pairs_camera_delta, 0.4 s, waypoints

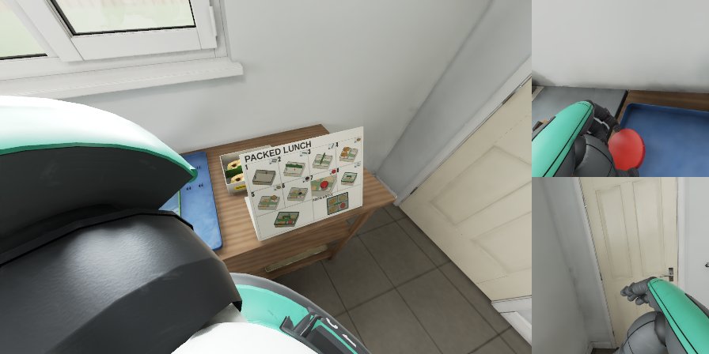R 424 -81 172, 10 -20 97, 95 -28 -16, 96, tips 15 -12 123, 21 106 124, 4 106 125, -13 107 122, -28 104 102. L -565 -12 727, 5 59 81, 90 32 -29, 36, tips 15 -12 124, 15 -81 126, 6 -44 63, -10 -41 57, -21 -41 52. Base. Head 40 48. Camera 1455, -1 -66 -75

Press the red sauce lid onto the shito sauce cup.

R: position x=+0 y=+0 z=+0 | L: position x=+39 y=-18 z=-18 rotation rx=+3.8 ry=-8.9 rz=-9.9 grip=-15 thumb thumb_x=+0 thumb_y=-12 thumb_z=-1 index index_x=+1 index_y=+12 index_z=-1 middle middle_x=+0 middle_y=+0 middle_z=+0 ring ring_x=+0 ring_y=-1 ring_z=-1 little little_x=+0 little_y=-1 little_z=-1 | base forward=+0 left=+0 turn_left=+0.0
